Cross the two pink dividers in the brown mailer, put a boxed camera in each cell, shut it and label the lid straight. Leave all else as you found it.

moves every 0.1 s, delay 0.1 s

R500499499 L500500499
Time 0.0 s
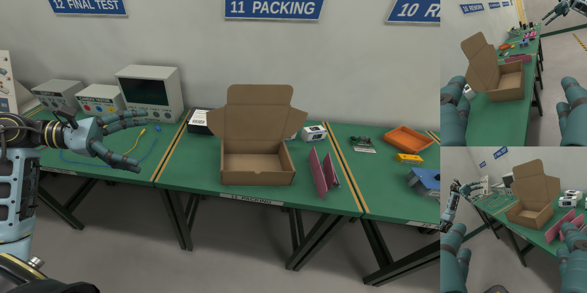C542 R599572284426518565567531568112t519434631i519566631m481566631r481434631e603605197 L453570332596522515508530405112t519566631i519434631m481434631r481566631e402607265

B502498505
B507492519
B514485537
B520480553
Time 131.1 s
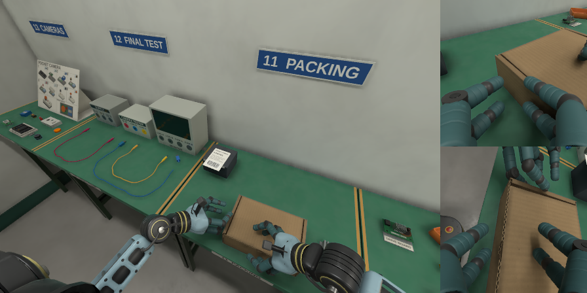C542 R528640301450573547529464588067t518458631i519541631m481537631r481459631e610601222 L503643326580543542547499411026t518521631i519479631m481479631r481522631e420618238

R503477499495502504500m500513500 L490484515504502507500t499505500
R509472497492503506500m500506500 L485480527508504513500t500502500m500499500e494502529
R528477505491503507500 L481484543513507520500t501499499e493502547
R548485517491503505500 L480488555517509525500t501498499e493500559
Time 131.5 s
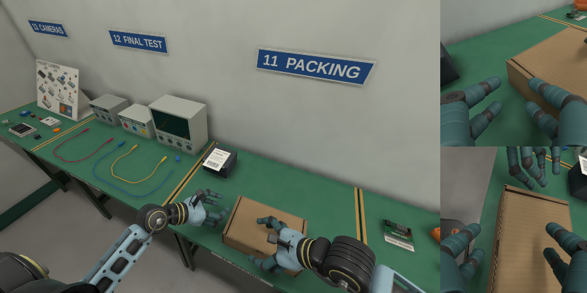C542 R531632301448574543533471590079t518452631i519547631m481548632r481453631e613597222 L499638334576549542542511410031t517525631i519477631m481477631r481523631e419619245

R563491528493502504500 L480488564519510529500t501498500e494496568
R570492532494502504500 L482484566519510530500e497491570
R572491532495502504500 L484481559519510531500e499487564
R572489528495503504500 L486481549520510531500e499485554
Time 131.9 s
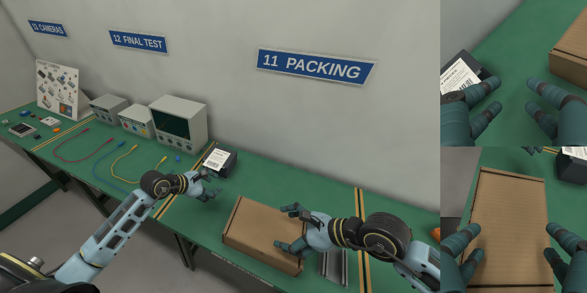C542 R553630310445575538536481591079t518452631i519547631m481548632r481452631e618589221 L493635354563563545523541412029t518523631i519477631m481477631r481523631e417616267

R570486522495503504500 L489484535520510530500e499485542
R566483516495503504500 L492487525520510530500e493482536
R553484510496502504500 L494490517520510530500e490479531
R537487506 L496494513519510529500e488478529
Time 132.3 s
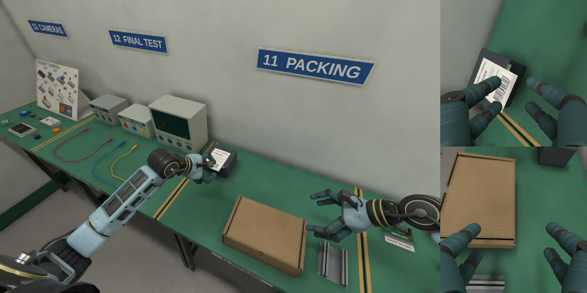C542 R574625316443574535540488591079t518452631i519547631m481548632r481452631e620584222 L490630365545571554494563423029t518523631i519477631m481477631r481523631e415611280

R521492503 L498502512517509526500e492480525
L500510513513507521500e496483522
R502499500499500500500 L502517514509504513500e500487518
R500500499 L503519512
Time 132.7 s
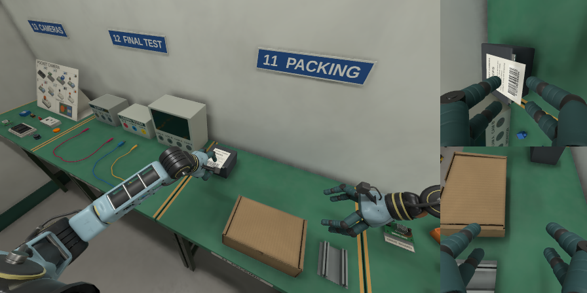C542 R580623317442574535540489591079t518452631i519547631m481548632r481452631e621583222 L489632369532571563471570435029t518523631i519477631m481477631r481523631e413605287

L503514508
L502507503
hold
hold
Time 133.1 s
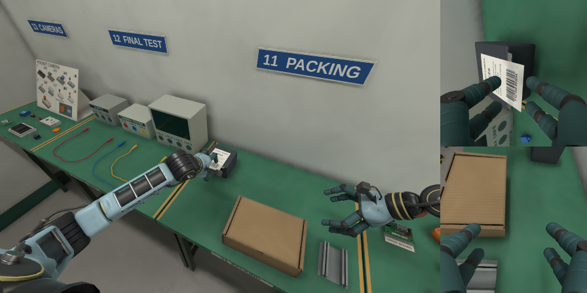C542 R580623317442574534540490591079t518452631i519547631m481548632r481452631e621583222 L490636371531570564469571437029t518523631i519477631m481477631r481523631e414604289

hold
L499504500500501500500t500496500i500504500m500504500r500496500
L500507501t500495498i500507498m500507498r500493498
L501510503500502500500t500497500i500503500m500503500r500497500
L502510505t500494499i500508498m500508498r500492498
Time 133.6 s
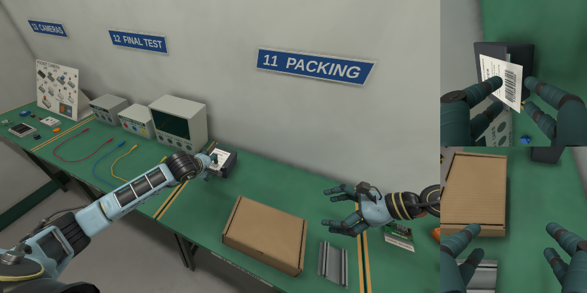C542 R580623317442574534540490591079t518452631i519547631m481548632r481452631e621583222 L490637372531571564469571437021t518519630i519481630m481481630r481519630e414605289

L503508508t500501501i500499501m500499501r500501501
L504505509e507498508
L503502507m500497501r500503501
Lt500501500
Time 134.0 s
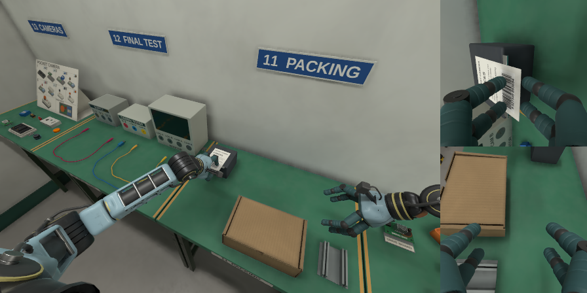C542 R580623317442574534540490591079t518452631i519547631m481548632r481452631e621583222 L492640375532571563468571437021t518519631i519482631m481482631r481518631e416604290

hold
hold
Lt500495500i500505500m500505500r500495500
hold
Lt500495500i500505500m500505500r500495500
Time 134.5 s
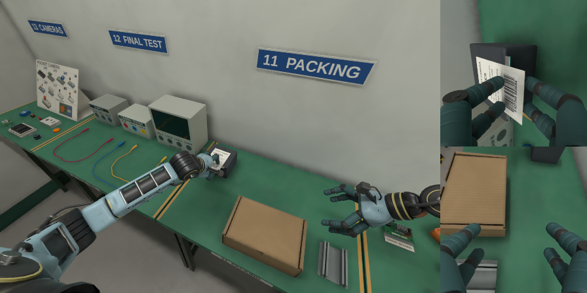C542 R580623317442574534540490591079t518452631i519547631m481548632r481452631e621583222 L492640375532571563468571437017t518517631i519483631m481483631r481517631e416604291

Lt500495500i500505500m500505500r500495500
Lt500495500i500505500m500505500r500495500
Lt500495500i500505500m500505500r500495500
Lt500495500i500505500m500505500r500495500
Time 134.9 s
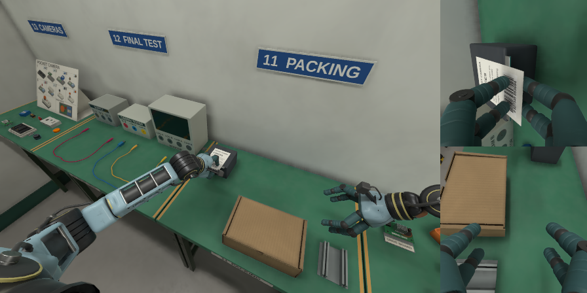C542 R580623317442574534540490591079t518452631i519547631m481548632r481452631e621583222 L492640375532571563468571437006t518511631i519489631m481489631r481511631e416604291

Lt500494500i500500499m500500499r500495500
Li500500499m500500499r500494499
Lt500497498i500508497m500507497r500496498
Lt500497497i500512496m500511496r500494497
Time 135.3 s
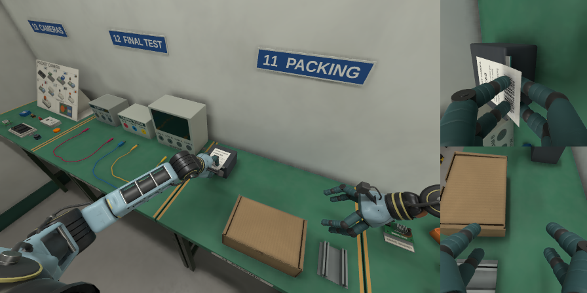C542 R580623317442574534540490591079t518452631i519547631m481548632r481452631e621584222 L492640375532570563468571437002t518506632i519488631m481488631r481506631e416604291

Lr500495497
Li500509497
Li500508497m500508497
hold
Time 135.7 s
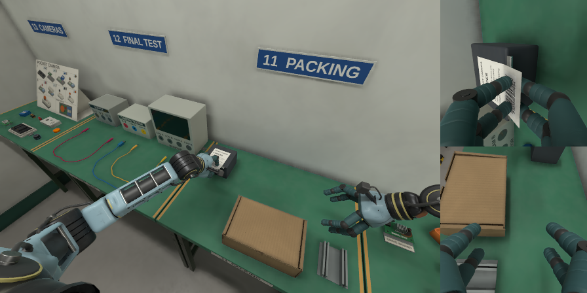C542 R580623317442574534540490591079t518452631i519547631m481548632r481452631e620583222 L492640375532570564468571437000t518507630i519491631m481491631r481506630e416604291

hold
L499493498
L499482498
L498464496
L498448492
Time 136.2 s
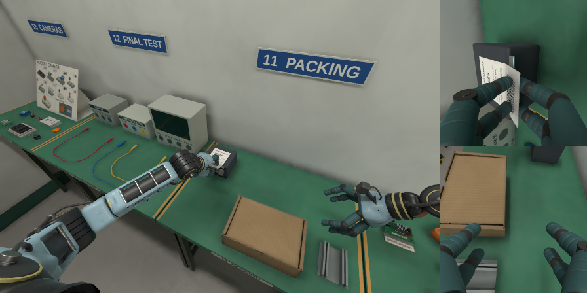C542 R580623317442574534540490591079t518452631i519547631m481548632r481452631e620583221 L492637375532570563468571437000t518506630i519492631m481492630r481506630e415603291

L502440482
L509443472501500499500e499493507
L521459459502499499500
L531477450503499498500
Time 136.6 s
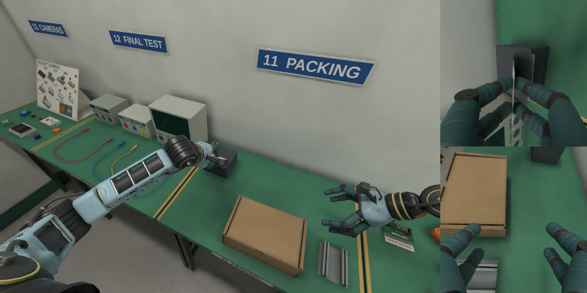C542 R580623317442574534540490591079t518452631i519547631m481548632r481452631e621584222 L494619369532570564468572438000t518506630i519493630m481492630r481505630e414600294

L539490444504499498500e516509501
L544495442505499498500e509482523
L545498441505499497500e508450546
L542501442504499497500e517428559
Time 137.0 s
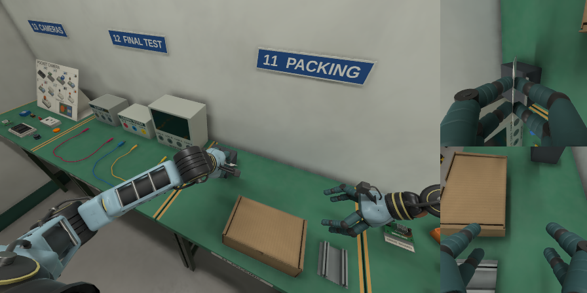C542 R580623317442574534540490591079t518452631i519547631m481548632r481452631e621584222 L507615352533566568471575441000t518506630i519493630m481492630r481505630e418597300

L537503443503498498500e535429556
L535503444503498499500e552440546
L535502444503498499500e565457533
L537501443504499499500e572473521
